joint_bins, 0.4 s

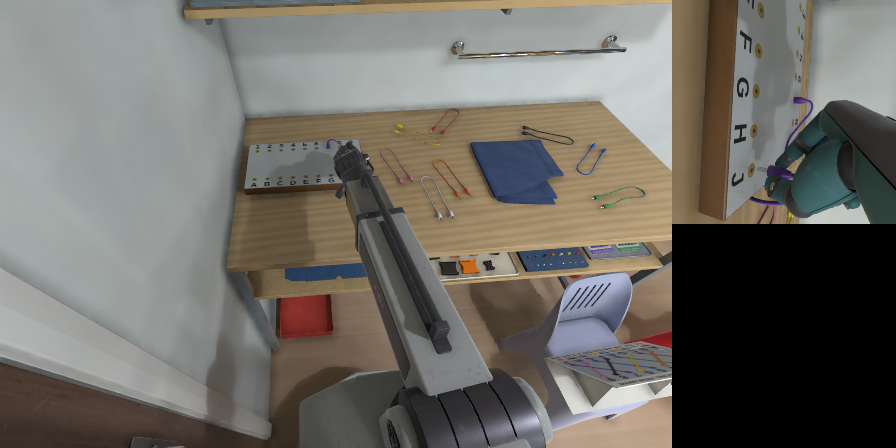R joints -8 82 101 -23 -31 -29, 783 40 895, 40 -56 -72, 81 59 -1, 0, tips 17 39 122, 16 62 122, 7 33 75, -8 30 68, -17 31 61. Torso joints 635. Base. Head -5 53. Camera 28 165 1606, 60 -5 -80, -8 -100 0

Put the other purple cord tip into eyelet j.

129 125 127 128 133 130 0 128 128 128 128 128 128 128 128 128 128 128 128 128 128 128 128 128 128 128 128 128
